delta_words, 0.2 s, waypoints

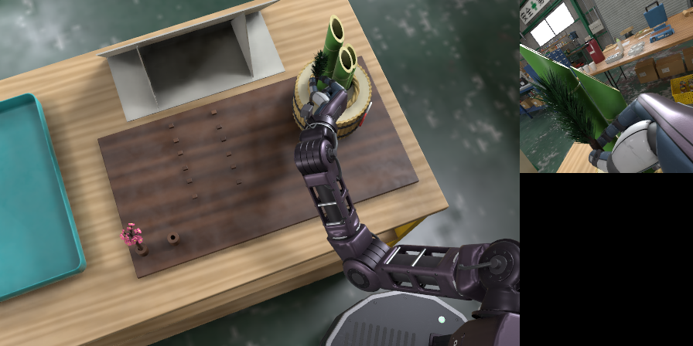R 134 1110 571, -39 37 85, 92 7 39, 0, tips 14 29 104, 15 46 106, 6 38 53, -8 36 47, -18 35 43. Base. Camera 1354, 1 95 31, 100 -1 0

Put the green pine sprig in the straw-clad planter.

R right 2 down 10 away 2 tipnear 2 close 1t501510497i501490496m500500500r500500500l500500501 B499500500
